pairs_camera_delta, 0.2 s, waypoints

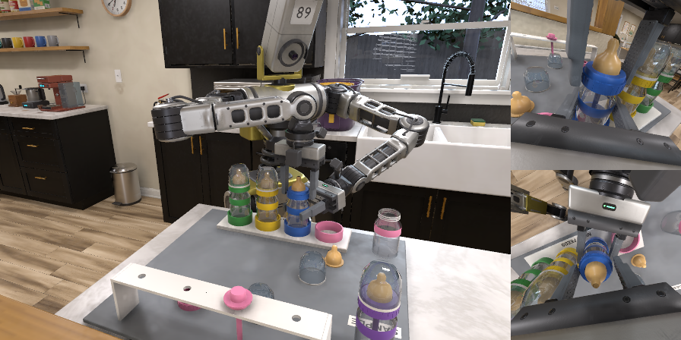R 106 52 819, 2 94 33, 86 15 -49, 63. L 100 101 831, -81 36 -47, -57 -26 78, 54. Base. Camera 450, -2 -94 -33

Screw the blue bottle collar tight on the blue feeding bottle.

R: position x=+0 y=+0 z=+0 rotation rx=-0.5 ry=-24.6 rz=-8.5 | L: position x=+0 y=+0 z=+0 rotation rx=+0.1 ry=+0.0 rz=+0.0 grip=-5 | base forward=+0 left=+0 turn_left=+0.0
